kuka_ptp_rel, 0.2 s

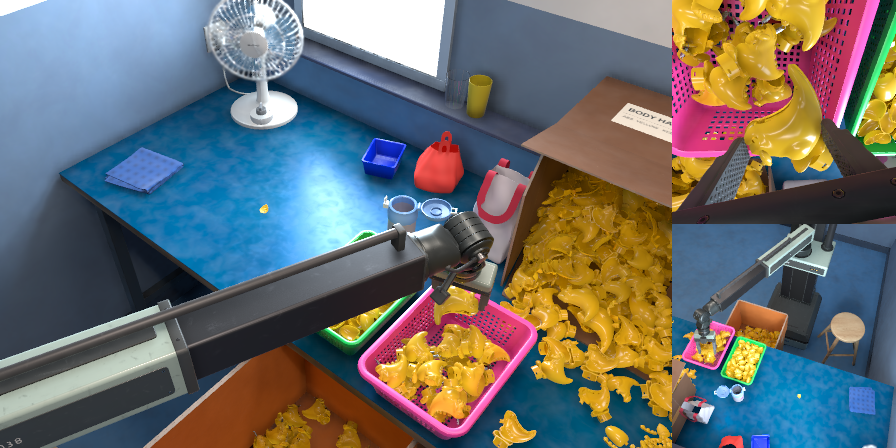R joints 23 342 14 -75 -41, 930 -304 138, 33 12 -93, -29 96 2, 78. Torso joints 627. Camera 165 -649 1065, 56 48 -67, 65 -76 -1

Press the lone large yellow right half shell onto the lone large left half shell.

GRIP(71.0)
SET_torso({t1 -1.7})
